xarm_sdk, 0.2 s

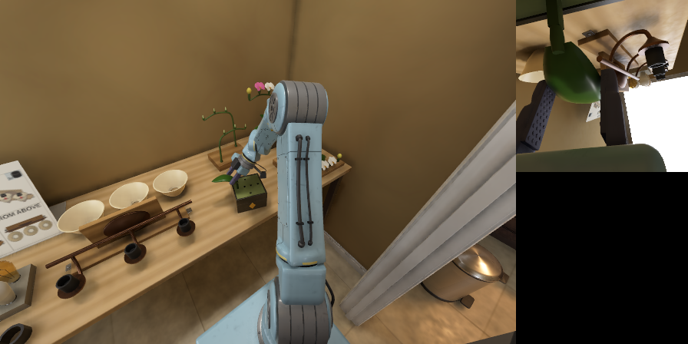R 525 -105 154, 15 60 -78, -96 27 2, 44. Camera 9 136 695, 61 -43 -66, -58 -82 0
arm.set_servo_cartesian([525.4, -104.6, 154.0, 178.4, 38.3, -106.4])
arm.set_gripper_position(522)

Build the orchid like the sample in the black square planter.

arm.set_servo_cartesian([524.6, -104.0, 150.0, 178.7, 38.3, -106.3])
arm.set_gripper_position(407)
